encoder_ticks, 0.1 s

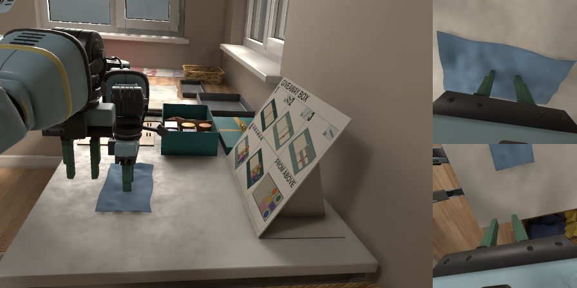R joints 135 49 -78 123 106 -102 -13, 419 -200 153, 0 1 -100, 100 0 0, 30. L joints 122 19 -89 103 87 -90 82, 476 33 13, 0 0 -100, -3 -100 0, 42. Torso joints 266. Base. Camera 552 -815 444, 15 92 -35, 99 -14 7
3587,2610,1158,3452,3258,891,1895,30,3437,2268,1032,3214,3034,1020,2976,42,266,0,0,2048

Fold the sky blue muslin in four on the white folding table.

3587,2610,1158,3451,3258,891,1894,30,3434,2268,1030,3214,3031,1022,2976,38,266,0,0,2048
